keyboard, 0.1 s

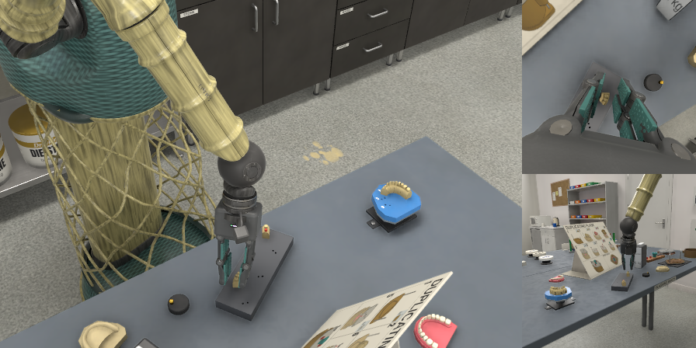R -53 921 681, -7 94 -34, -98 0 21, 25. Base. Camera 1951, 0 69 72, 100 0 0

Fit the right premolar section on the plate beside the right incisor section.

> f3
